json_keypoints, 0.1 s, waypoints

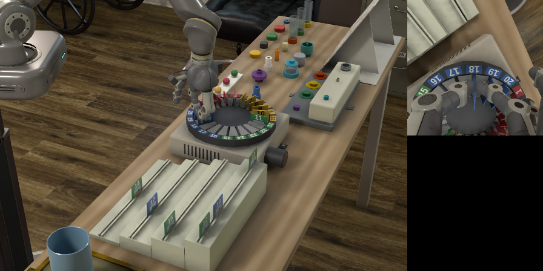R 553 90 144, -3 8 -100, -53 85 8, 0, tips 0 -12 175, 30 94 176, 0 9 178, -30 95 176. Base. Camera 678 -1537 1104, -6 84 -54, 100 7 0
{"arm": {"points": [556.4, 81.1, 263.3, 557.9, 81.7, 142.9, 547.3, 98.6, 144.5], "thumb": [0.0, -11.6, 175.1], "index": [30.3, 94.1, 175.9], "middle": [0.0, 9.1, 177.5], "ring": [-30.3, 95.3, 176.2]}, "base": [0.0, 0.0, 0.000]}

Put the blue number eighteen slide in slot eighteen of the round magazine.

{"arm": {"points": [556.6, 81.7, 255.9, 558.2, 82.2, 135.5, 547.5, 99.3, 137.1], "thumb": [0.0, -2.5, 171.1], "index": [30.3, 94.2, 175.8], "middle": [0.0, -7.5, 169.6], "ring": [-30.3, 95.7, 176.2]}, "base": [-0.1, 0.0, 0.000]}
